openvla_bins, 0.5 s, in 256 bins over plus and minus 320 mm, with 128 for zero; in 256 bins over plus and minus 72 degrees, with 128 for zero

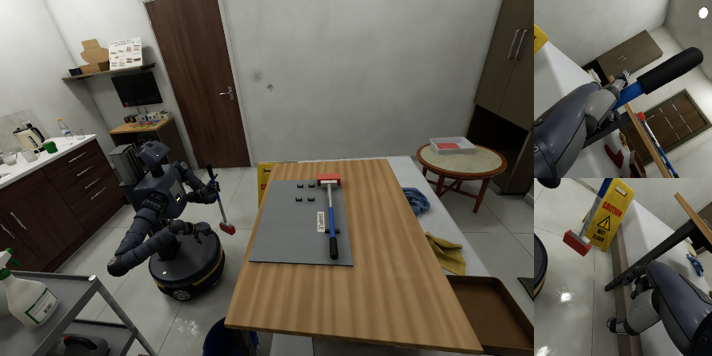R -335 323 1345, 20 79 58, 55 -58 60, 41, tips 15 8 124, 15 85 125, 7 43 74, -10 40 66, -21 39 60. L -297 47 1522, 72 -3 -70, -56 58 -59, 0, tips 64 -97 78, 22 -39 61, 6 -39 52, -12 -37 47, -28 -35 52. Base. Camera 1583, -14 -85 -51

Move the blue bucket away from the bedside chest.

128 128 128 128 128 128 111 128 128 128 128 128 128 128 128 128 128 128 128 128 128 128 128 128 128 128 128 128 0 128 128 128 128 128 128 128 128 128 128 128 128 128 128 128 129 128 126
